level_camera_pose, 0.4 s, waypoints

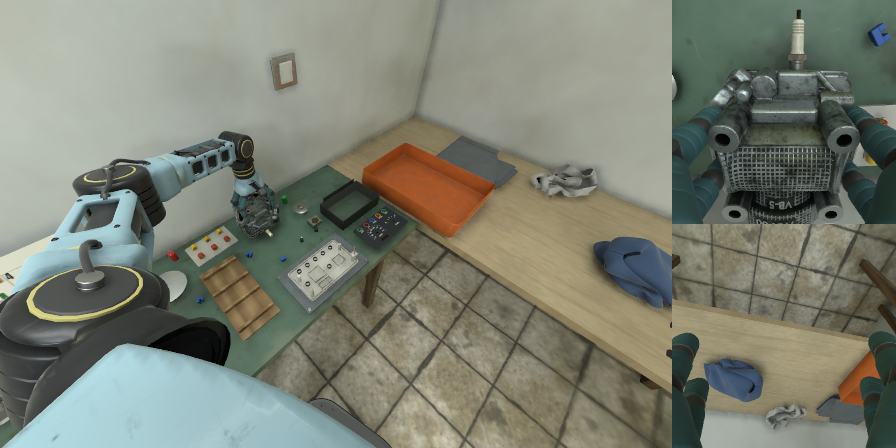R 482 322 55, 18 94 29, -85 0 52, 112, tips 19 -66 131, 19 66 131, -19 66 131, -19 -66 131. L -258 572 571, 0 100 0, -72 0 -69, 81, tips 19 48 133, 19 -49 133, -19 -44 131, -19 43 131. Base. Head 31 49. Camera 1460, 0 75 66, 100 0 0
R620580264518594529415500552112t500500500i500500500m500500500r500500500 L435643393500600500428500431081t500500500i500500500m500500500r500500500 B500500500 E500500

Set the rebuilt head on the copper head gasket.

R620581264518594529415500552112 L435633390499600503418501443066t499462495i500561483m500559476r500440473
